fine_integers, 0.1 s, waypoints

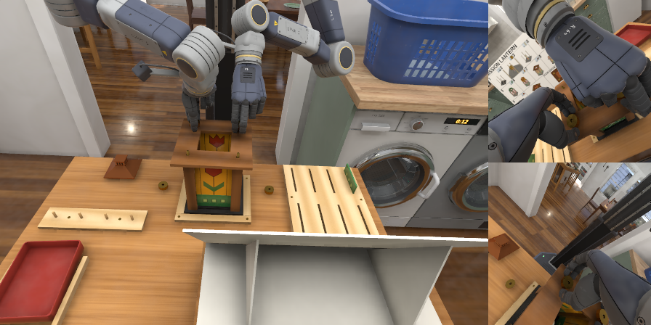R 394 -53 188, 0 0 -100, -98 -19 0, 26, tips 16 26 124, 24 67 125, 6 68 125, -9 41 56, -22 40 52. L 395 58 188, 0 0 -100, -100 -1 0, 28, tips 14 -25 124, 24 -67 126, 7 -68 125, -10 -41 56, -22 -41 51. Base. Camera 973 46 577, -74 4 -67, 0 100 6
39436,-5254,18763,-24173,19981,4,2639,1621,2591,12403,2433,6698,12487,561,6763,12519,-927,4141,5629,-2211,4044,5202,39466,5805,18827,22360,-22061,99,2771,1403,-2468,12414,2384,-6689,12550,661,-6790,12510,-971,-4088,5647,-2182,-4141,5107,0,0,0

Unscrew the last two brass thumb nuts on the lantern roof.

39326,-5216,18782,-24186,19987,11,2945,1521,2391,12403,2433,6898,12487,558,6876,12499,-927,4041,6029,-2111,3944,5402,39483,5822,18829,22327,-22103,42,2913,1435,-2405,12416,2384,-6989,12550,659,-6847,12510,-971,-4088,5947,-2182,-4041,5207,52,77,1
